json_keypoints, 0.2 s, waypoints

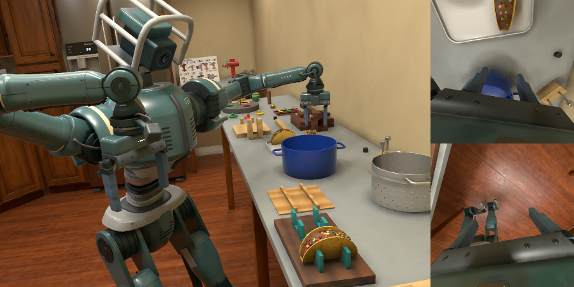R 320 -302 258, 0 -1 -100, 0 -100 1, 110. L 248 660 147, 0 0 -100, 93 37 0, 60. Base. Camera 860 -709 543, -61 73 -29, 78 62 -10
{"right": {"points": [319.6, -300.8, 378.0, 319.7, -237.3, 257.2, 319.6, -367.3, 258.8]}, "left": {"points": [248.0, 660.8, 267.1, 285.6, 675.4, 147.2, 211.2, 645.3, 147.1]}, "base": [0.0, 0.0, 0.000]}

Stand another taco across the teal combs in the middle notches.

{"right": {"points": [319.6, -300.8, 378.3, 319.7, -237.3, 257.5, 319.7, -367.3, 259.1]}, "left": {"points": [211.7, 711.9, 262.1, 247.6, 730.3, 142.2, 176.7, 692.6, 142.1]}}
